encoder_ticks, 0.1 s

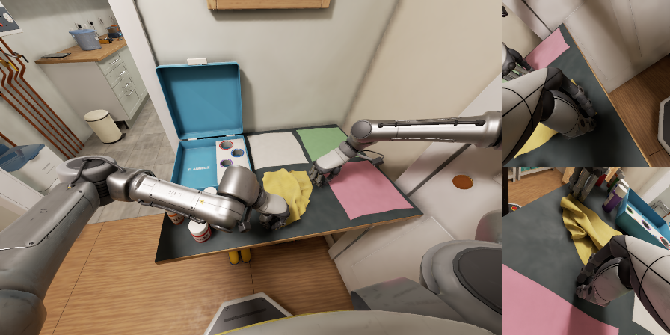R joints 65 91 -82 118 121 -48 -65, 484 -376 16, 0 -7 -100, 3 100 -7, 5, tips 17 40 135, 25 60 135, 6 61 135, -12 62 132. L joints 71 26 -85 131 51 -59 32, 359 -131 16, 1 6 -100, 3 100 6, 4, tips 17 -39 135, 24 -57 134, 6 -61 135, -12 -62 131. Torso joints 685. Base. Head -12 46. Camera 133 -18 535, 68 -14 -72, -20 -98 0
2790,3079,1114,3385,3429,1497,1313,5,17,40,135,25,60,135,6,61,135,-12,62,132,2855,2347,1080,3541,2627,1372,2412,4,17,-39,135,24,-57,134,6,-61,135,-12,-62,131,685,0,0,2048,1916,2569

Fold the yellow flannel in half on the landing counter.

2789,3078,1113,3384,3427,1499,1313,6,17,40,135,25,63,136,6,62,135,-12,62,132,2855,2350,1080,3543,2629,1372,2411,5,17,-40,135,24,-60,136,6,-61,135,-12,-62,131,685,0,0,2048,1916,2569
